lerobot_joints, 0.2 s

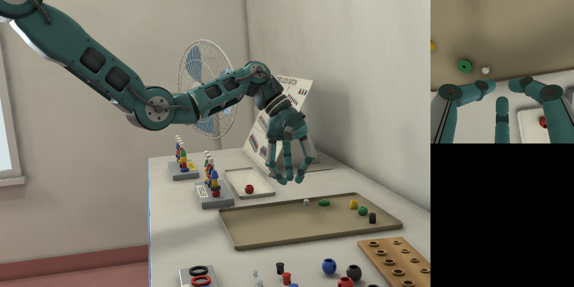R joints -14 39 66 -35 -83 -120, 622 67 853, 3 0 -100, -67 74 -2, 21, tips 0 -19 152, 16 9 152, -16 9 152. Torso joints 661. Base. Camera 182 -1030 1163, 23 96 -18, 96 -25 -9
{"j1.pos": -13.7, "j2.pos": 38.7, "j3.pos": 65.9, "j4.pos": -35.0, "j5.pos": -82.9, "j6.pos": -120.2, "grip.pos": 14, "thumb_x.pos": 0.0, "thumb_y.pos": -19.1, "thumb_z.pos": 152.3, "index_x.pos": 16.3, "index_y.pos": 9.4, "index_z.pos": 152.4, "middle_x.pos": -16.0, "middle_y.pos": 9.2, "middle_z.pos": 152.2, "t1.pos": 660.7, "forward.pos": 0.0, "left.pos": 0.0, "turn_left.pos": 0.0}

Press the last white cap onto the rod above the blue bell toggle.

{"j1.pos": -12.9, "j2.pos": 42.9, "j3.pos": 55.6, "j4.pos": -38.0, "j5.pos": -82.4, "j6.pos": -109.8, "grip.pos": 14, "thumb_x.pos": 0.0, "thumb_y.pos": -19.8, "thumb_z.pos": 152.2, "index_x.pos": 16.7, "index_y.pos": 9.9, "index_z.pos": 152.6, "middle_x.pos": -16.2, "middle_y.pos": 9.1, "middle_z.pos": 152.2, "t1.pos": 660.7, "forward.pos": -0.1, "left.pos": 0.0, "turn_left.pos": 0.0}
